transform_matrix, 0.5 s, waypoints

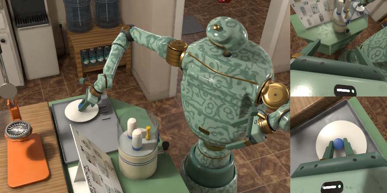R 380 -592 45, 42 -46 -78, -73 -68 0, 31. L 333 199 338, 26 -70 -66, -94 -35 0, 110. Base. Camera 1227 512 1266, -59 -48 -65, -64 77 2
right matrix: 0.538 -0.729 0.423 0.380 -0.570 -0.684 -0.456 -0.592 0.622 0.004 -0.783 0.045; gripper: 0.031
left matrix: 0.231 -0.937 0.262 0.333 -0.623 -0.349 -0.700 0.199 0.747 -0.001 -0.665 0.338; gripper: 0.110
base: 0.000 0.000 0.000

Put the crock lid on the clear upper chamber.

right matrix: 0.769 -0.399 0.499 0.416 -0.333 -0.917 -0.221 -0.460 0.545 0.004 -0.838 0.182; gripper: 0.000
left matrix: 0.231 -0.937 0.262 0.333 -0.623 -0.349 -0.700 0.200 0.747 -0.002 -0.665 0.338
